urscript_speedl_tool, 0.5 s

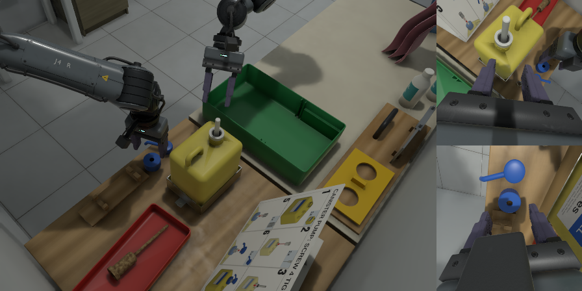R -130 803 550, 0 100 0, 95 0 -31, 66. L 41 661 606, -13 73 -67, -98 -1 19, 45. Base. Camera 887, 6 82 58, 100 -7 0

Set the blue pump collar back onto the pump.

speedl(in_tool([0.000, -0.001, 0.000, -0.01, 0.00, -2.02]), a=5) # right
rq_move(76) # right
speedl(in_tool([-0.172, 0.051, -0.021, 0.10, -0.09, -0.10]), a=5) # left
rq_move(132) # left
set_base([0.000, 0.000, 0.000])
